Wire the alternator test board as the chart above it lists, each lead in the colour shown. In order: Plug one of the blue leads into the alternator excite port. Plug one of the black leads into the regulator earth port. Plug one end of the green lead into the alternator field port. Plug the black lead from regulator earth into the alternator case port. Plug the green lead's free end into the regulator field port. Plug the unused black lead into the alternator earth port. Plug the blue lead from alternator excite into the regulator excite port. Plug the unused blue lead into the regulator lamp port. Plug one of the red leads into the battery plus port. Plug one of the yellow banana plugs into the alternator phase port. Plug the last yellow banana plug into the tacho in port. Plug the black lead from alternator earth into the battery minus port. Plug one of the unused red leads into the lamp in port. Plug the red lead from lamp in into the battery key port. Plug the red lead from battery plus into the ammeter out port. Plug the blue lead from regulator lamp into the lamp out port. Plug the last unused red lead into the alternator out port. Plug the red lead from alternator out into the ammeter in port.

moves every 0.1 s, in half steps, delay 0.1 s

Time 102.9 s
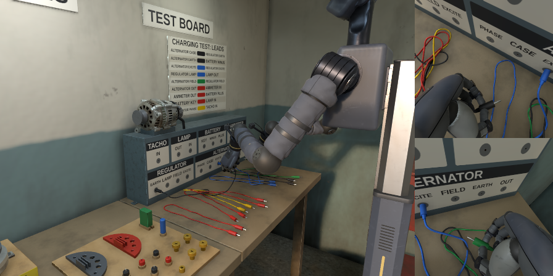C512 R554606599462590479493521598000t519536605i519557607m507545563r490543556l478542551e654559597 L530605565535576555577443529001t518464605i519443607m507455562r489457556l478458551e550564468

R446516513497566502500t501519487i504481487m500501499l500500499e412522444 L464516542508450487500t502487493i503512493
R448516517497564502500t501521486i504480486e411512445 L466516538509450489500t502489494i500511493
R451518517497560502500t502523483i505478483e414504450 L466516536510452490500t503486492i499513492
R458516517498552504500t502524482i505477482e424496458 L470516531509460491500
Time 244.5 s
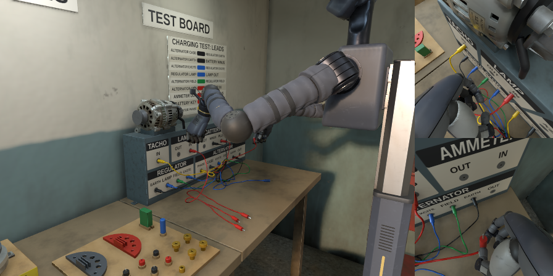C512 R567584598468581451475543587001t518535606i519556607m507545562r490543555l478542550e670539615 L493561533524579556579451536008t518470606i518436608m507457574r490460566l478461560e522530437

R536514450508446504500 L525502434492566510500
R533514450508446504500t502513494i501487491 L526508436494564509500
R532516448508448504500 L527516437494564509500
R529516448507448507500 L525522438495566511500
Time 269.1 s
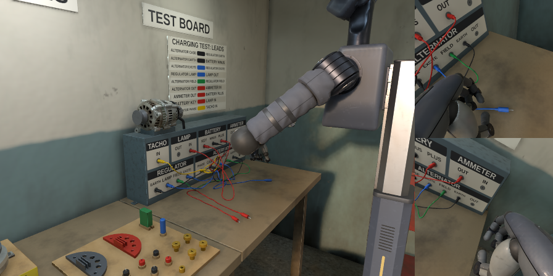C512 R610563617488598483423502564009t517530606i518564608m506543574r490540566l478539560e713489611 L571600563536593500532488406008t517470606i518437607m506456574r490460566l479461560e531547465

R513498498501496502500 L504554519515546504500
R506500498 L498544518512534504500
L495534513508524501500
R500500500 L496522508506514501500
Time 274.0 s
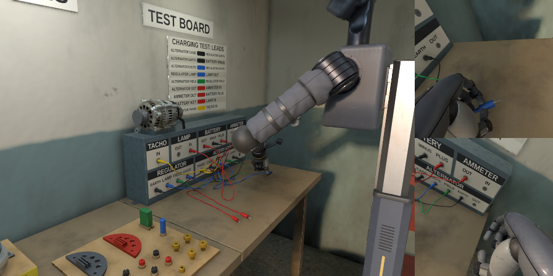C512 R613563617487598484421500561009t517530606i518564608m506543574r490540566l478539560e714487610 L575611565534594500507497400000t518464605i518442607m506455563r490458556l478459551e532548468

L480440465491450497500t502487493i503514491r500499499
L467432457492444496500t503484491i504517489
L457430452492442496500t503481489i504519487
L446434450491442494500t503479486i505520485
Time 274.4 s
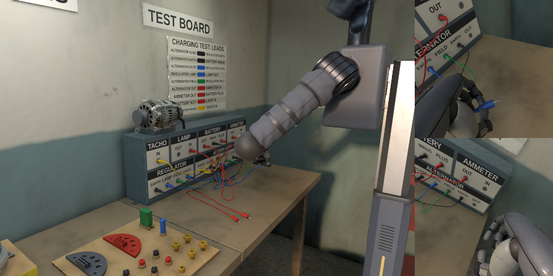C512 R613563617487598484421500561009t517530606i518564608m506543574r490540566l478539560e714487610 L569597557534594508545491411000t518464605i519443607m506455563r490457556l478459551e533551455

L439442450491442491500t504477484i506522483
L431448450493442490500t504476483i506523482e489482456
L427454451494442492500e488480462
L421458453494442492500e490482465
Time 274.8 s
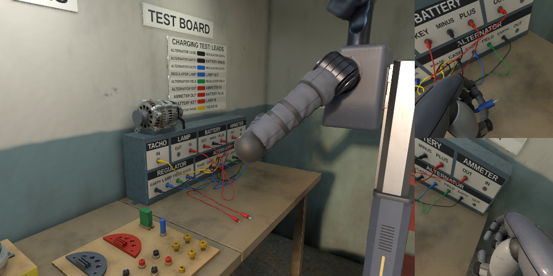C512 R613563617487598484421500561009t517530606i518564608m506543574r490540566l478539560e714487610 L554585547534592519578484439000t518463605i519443607m506455563r490457556l478459551e531547445

L419464457495440489500e493484469
L415470459495440489500e493482473
L414474460498442490500
L412480464499442491500t503478485i505522483l500499500
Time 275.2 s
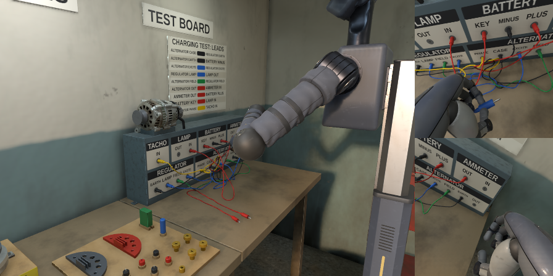C512 R613563617487598484421500561009t517530606i518564608m506543574r490540566l478539560e714487610 L536578538530590531595476478000t518463605i519443607m506455563r490457556l478459551e530544439

L408484466500442490500t503480488i505520486
L408486469502442489500t502484491i504517489m500499499
L407490472503442491500t502488494i503513492r500499499l500500499
L405498476501442492500t501490495i502511493e495496506
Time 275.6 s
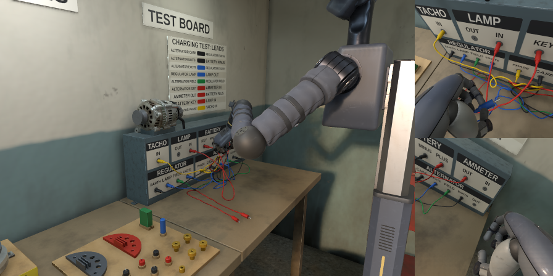C512 R613563616487598484421500561009t517530606i518564608m506543574r490540566l479539560e714487610 L516575532521587544593468519000t518464606i518443607m506454562r490457555l478458550e530543436

L404502481504442492500e493498515
L404506489505440494500r499500501l501500501e494502523
L408514494505442494500
L416520502505448494500t502488493i503513492m500501501
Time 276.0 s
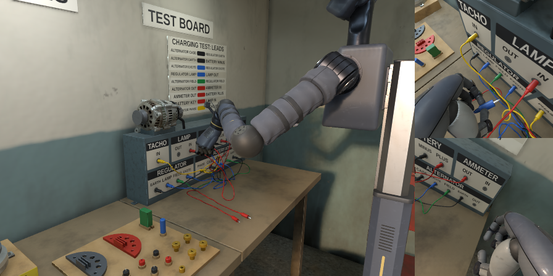C512 R613563616487598484421500561009t517530606i518564608m506543574r490540566l478539560e714487610 L494577529504585553574462555001t518464606i519443607m506454562r490457556l478458551e528543441

L430524508505456497500t502485491i503515490
L445524512504466499500t502482490i504517488
L460522513504476499500t503480488i505519486
L475516513502486499500i504519486
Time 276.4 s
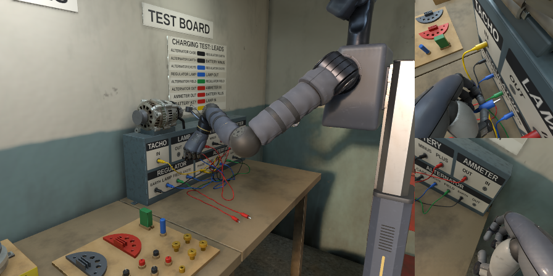C512 R613563617487598484421500561009t517530606i518564608m506543574r490540566l478539560e714487610 L481582532492583555556458571000t518464605i519443607m506455563r489457556l478458551e529545449

L487510509500494500500t502485492i503516490m500499498r500500499l500500499
L493504505t501489495i502512493
Lt501490495i502511493m500500499
Lm500500501
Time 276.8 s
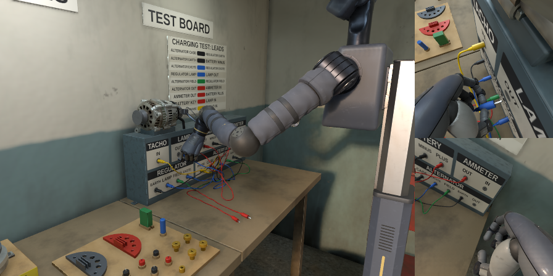C512 R613563617487598484421500561009t517530606i518564608m506543574r490540566l478539560e714487610 L479583533491583555554458573000t516464606i525444607m506454561r490457555l478458550e529545452

hold
Lt504489494m500500501l500500501
hold
hold
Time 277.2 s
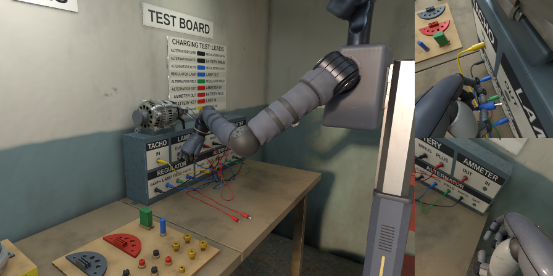C512 R613563617487598484421500561009t517530606i518564608m506543574r490540566l478539560e714487610 L479583533491583555554458573000t517464606i523444607m506455562r490457555l477458551e529545452

hold
hold
hold
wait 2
Lt504488494i498511493
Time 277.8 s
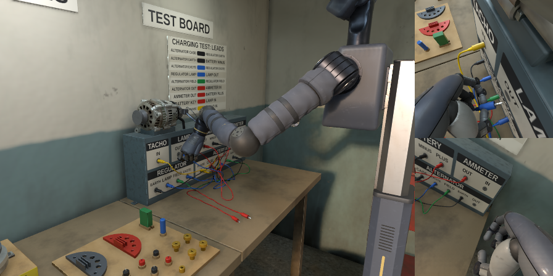C512 R613563617487598484421500561009t517530606i518564608m506543574r490540566l478539560e714487610 L479583533491583555554458573000t517464606i523444607m506455562r490457555l477458551e529545452

hold
hold
hold
L500500500500498500500
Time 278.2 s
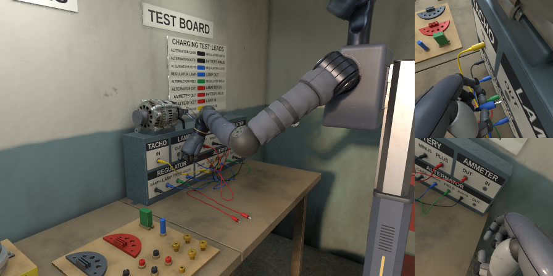C512 R613563617487598484421500561009t517530606i518564608m506543574r490540566l478539560e714487610 L479583533491583555554458573000t518464606i522443607m506455562r490457555l477458551e529545452

L499502498499494498500
L497504500499492498500
L496504501499492498500t504488494
L494502502499494498500
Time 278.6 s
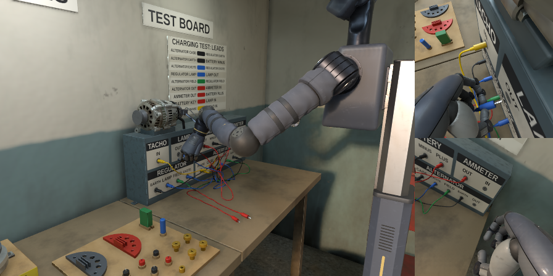C512 R613563617487598484421500561009t517530606i518564608m506543574r490540566l478539560e714487610 L479584533489584554550458575001t518465606i522443607m506455562r490457555l477458551e529546453

L494502502499496498500
L497502500499498498500
hold
hold
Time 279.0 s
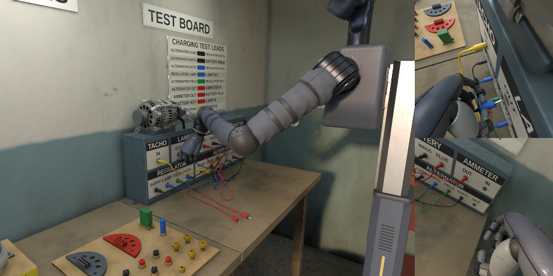C512 R613563617487598484421500561009t517530606i518564608m506543574r490540566l478539560e714487610 L478584533489584553548458577001t519465606i522443607m506455562r490457555l477458551e529545455

L500498500
hold
L500500503
L498500504
L496500505
L496498505t504488493i499512492
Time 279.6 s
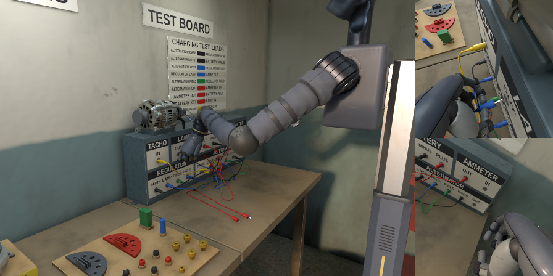C512 R613563617487598484421500561009t517530606i518564608m506543574r490540566l479539560e714487610 L478584533489584553548458577001t519465606i522443607m506455562r490457555l477458551e529545456

L496498505
hold
L497498502501500502500t502488495i501510494
L494496502502498503500
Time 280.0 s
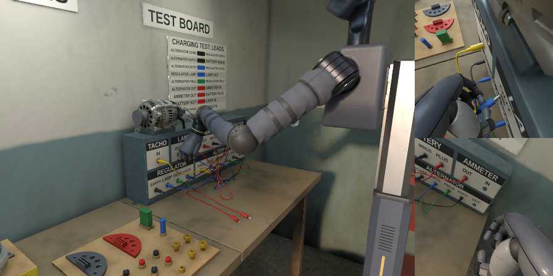C512 R613563617487598484421500561009t517530606i518564608m506543574r490540566l478539560e714487610 L477584534489584553548458577001t522465605i519443607m506455562r490457555l477458551e528545456

L494494502503498505500
L494490502505500507500
L494488502505500507500t500488493i502512492
L492488503505500507500t500485491i503515490
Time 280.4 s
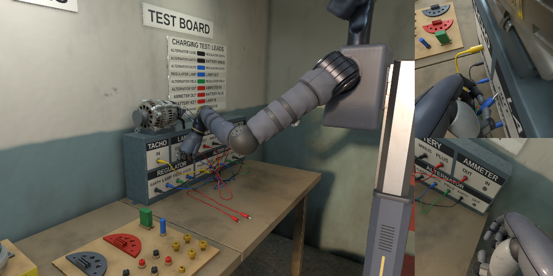C512 R613563616487598484421500561009t517530606i518564608m506543574r490540566l478539560e714487610 L476582535485582555550458576000t523464606i519443608m506455562r490457555l477458551e529545455

L487490506509500509500t500482490i504517489
L485492510511500512500t500480488i504519487e499498491
L483494514t500478486i505521485
L483496514502500503500t501476483i506523483
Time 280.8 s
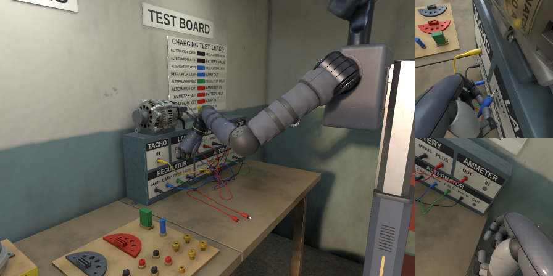C512 R613563616487598484421500561009t517530606i518564608m506543574r490540566l478539560e714487610 L474580536479578560552457574000t523463606i519443607m506455562r490457555l477458551e528545454

L486500512t500476483
L489500508
L492500506
L493500505
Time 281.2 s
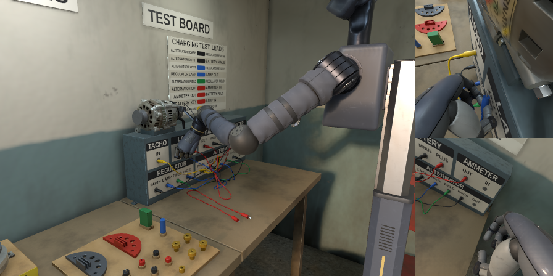C512 R613563616487598484421500561009t517530606i518564608m506543574r490540566l478539560e714487610 L472580538479577560552457574000t525463606i519443607m506455562r490457555l477458551e528545456

hold
hold
Lt497477483i506523482
hold
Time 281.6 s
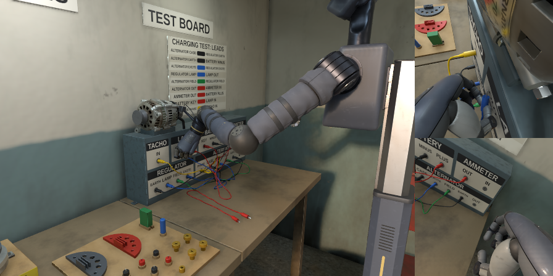C512 R613563616487598484421500561009t517530606i518564608m506543574r490540566l478539560e714487610 L472580538479577560552457574000t525463606i519443607m506455562r490457555l477458551e528545456

hold
hold
hold
hold
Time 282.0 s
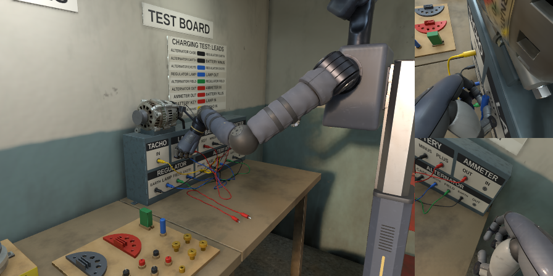C512 R613563616487598484421500561009t517530606i518564608m506543574r490540566l478539560e714487610 L472580538479577560552457574000t525463605i519443607m506455562r490457555l477458551e528545456

Lt496477484
hold
hold
hold
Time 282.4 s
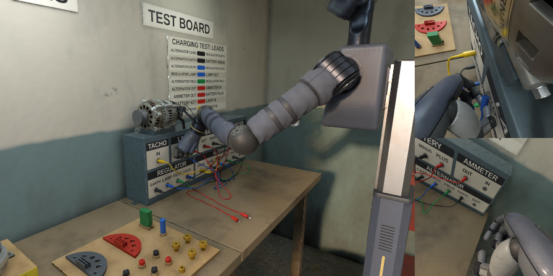C512 R613563616487598484421500561009t517530606i518564608m506543574r490540566l478539560e714487610 L472580538479577560552457574000t525463605i519443607m506455562r490457555l477458551e528545456

L497500502
L500500500
L508500494t496477483i506524481
L518500487497502500500
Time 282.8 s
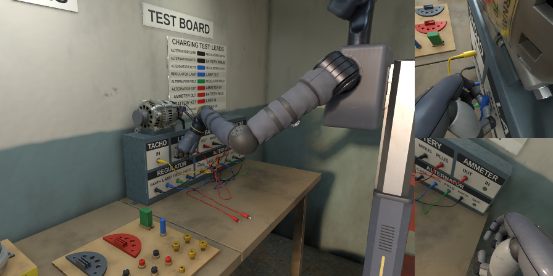C512 R613563616487598484421500561009t517530606i518564608m506543574r490540566l478539560e714487610 L472580537479577560552457574000t524463606i519443607m506455562r490457555l477458551e529545455

L526500482497508500500
L531498478496514501500t496480486i505521483l501500500
L539498473494520502500t495484489i504518486m500500498r500499499l501500499
L549500468491526501500t495488493i504515490m500499498e503492444
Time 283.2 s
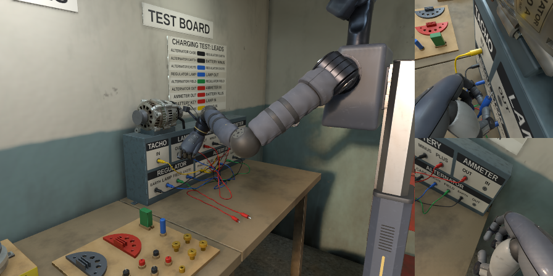C512 R613563617487598484421500561009t517530606i518564608m506543574r490540566l478539560e714487610 L478580533482578560558459571000t521463606i518443608m506455562r490457555l478458551e530546448

L559502466490534502500t496490494i503513491m500500499
L566504466491538504500t499489494i503514490m500500501
L572508470491538504500t500490495i503513491r500500501l500500501
L574510473489536505500
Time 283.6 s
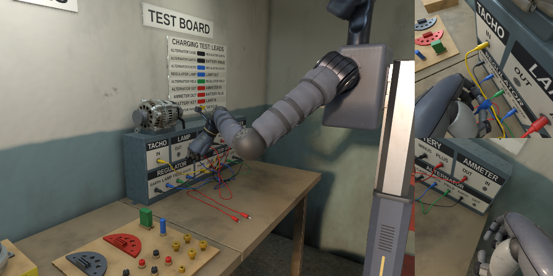C512 R613563617487598484421500561009t517530606i518564608m506543574r490540566l478539560e714487610 L492581526495582557575465557001t515464605i519443608m506454561r490456555l478458550e531544434

L576516479490538507500t502490496r500501501
L575520485490538507500e509490460
L575526492490536507500e507492471
L572528499493536507500
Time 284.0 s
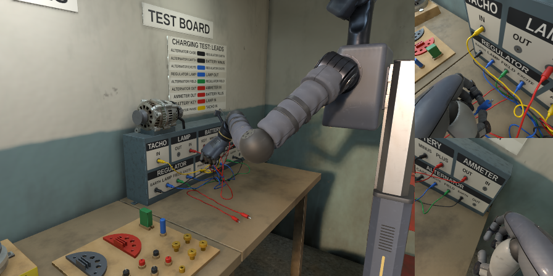C512 R613563616487598484421500561009t517530606i518564608m506543574r490540566l478539560e714487610 L508584522505586550589473537001t515464605i518443608m506454562r490457556l478458551e534542426

L572534506493538507500
L570536510494538509500
L567540516494538509500
L564544521494536509500
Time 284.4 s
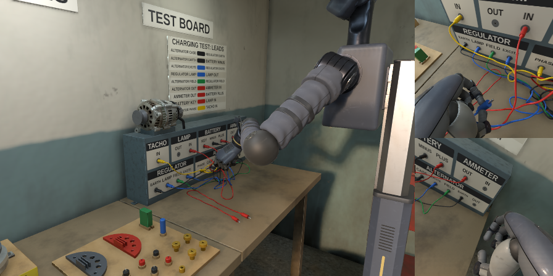C512 R613563616487598484421500561009t517530606i518564608m506543574r490540566l478539560e714487610 L524592523512589543597481512001t515464605i518443608m506454562r490457556l478458551e536545424

L560548524495536511500
L557548529495536511500
L553550531496536512500t503490497m500501501e507522524
L548554535498536511500
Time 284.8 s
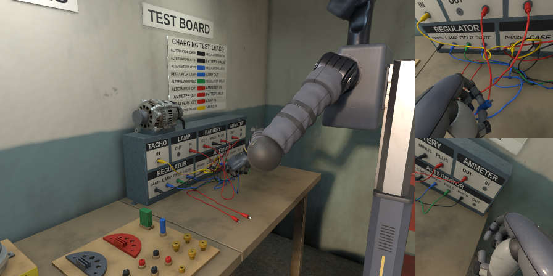C512 R613563616487598484421500561009t517530606i518564608m506543574r490540566l478539560e714487610 L537602528516592536598488485001t515464605i518443608m506454562r490457556l478458551e539550428

L542556536498536511500
L539554539498534511500
L533548533500530510500t503487494i504515489
L524542524501524509500t502488495i503514490
